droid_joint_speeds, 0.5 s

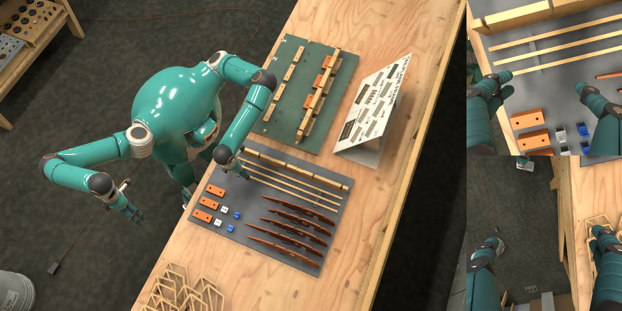R joints 101 131 -57 118 125 -111 10, 225 -455 236, 4 2 -100, 98 18 5, 126, tips 0 -75 146, 12 74 147, -12 74 147. L joints 136 27 -98 93 -56 85 85, 367 -30 102, -1 26 -97, 100 3 -1, 87, tips 0 53 145, 12 -52 147, -12 -52 147. Torso joints 466. Base. Camera 930 -514 1681, -35 29 -89, 72 69 -6

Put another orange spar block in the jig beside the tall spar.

[0.01, 0.00, 0.01, 0.00, 0.00, -0.01, 0.00, 0.00, 0.000, 0.000, 0.000, 0.000, 0.000, 0.000, 0.000, 0.000, 0.000, 0.04, -0.53, -0.02, -0.56, 0.23, 0.00, 0.41, 0.30, 0.000, 0.000, 0.000, 0.000, 0.000, 0.000, 0.000, 0.000, 0.000, -0.002, 0.000, 0.000, 0.000]
